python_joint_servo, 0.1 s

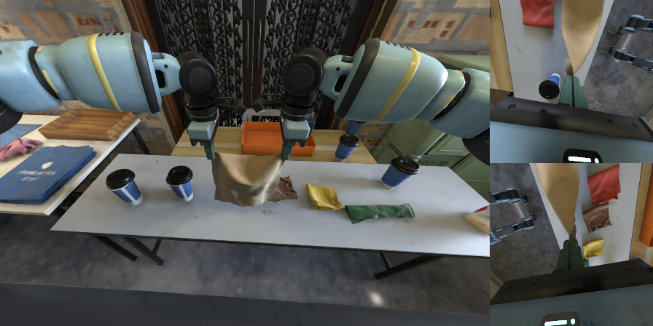R joints 122 24 -93 91 102 -92 -23, 501 -87 327, 0 0 -100, 100 -1 0, 2. L joints 131 27 -106 94 108 -83 -28, 499 120 319, 0 0 -100, -100 1 0, 2. Torso joints 460. Base. Head 3 45. Camera 159 6 630, 71 4 -71, 5 -100 0
right.servo_j([2.133, 0.417, -1.615, 1.580, 1.774, -1.610, -0.403])
right.gripper.move(0.002)
left.servo_j([2.290, 0.472, -1.852, 1.637, 1.893, -1.455, -0.480])
left.gripper.move(0.002)
torso.move(0.460)
base.move(0.000, 0.000, 0.000)
head.move(0.054, 0.786)

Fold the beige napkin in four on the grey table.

right.servo_j([2.133, 0.417, -1.615, 1.581, 1.774, -1.610, -0.401])
right.gripper.move(0.005)
left.servo_j([2.292, 0.473, -1.852, 1.641, 1.892, -1.454, -0.479])
left.gripper.move(0.000)
base.move(0.001, -0.001, 0.001)
